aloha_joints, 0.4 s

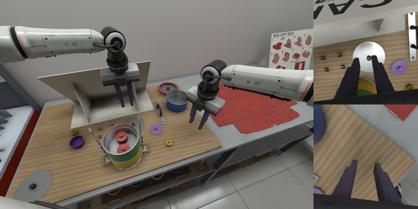R joints 93 17 -106 75 -83 76 -91, 527 -80 65, 0 -1 -100, -53 -85 1, 36. L joints 104 41 -108 89 -79 82 74, 513 232 139, -1 0 -100, 48 -88 0, 26. Torso joints 359. Base. Head 13 45. Camera 149 18 531, 69 15 -71, 22 -98 0
[1.812, 0.715, -1.879, 1.547, -1.380, 1.433, 1.287, 0.21, 1.623, 0.290, -1.855, 1.306, -1.450, 1.334, -1.588, 0.28, 0.359, 0.000, 0.000, 0.000, 0.220, 0.785]

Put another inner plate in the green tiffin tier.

[1.812, 0.719, -1.879, 1.552, -1.381, 1.430, 1.288, 0.21, 1.624, 0.290, -1.854, 1.307, -1.451, 1.334, -1.587, 0.28, 0.359, 0.000, 0.000, 0.026, 0.219, 0.785]
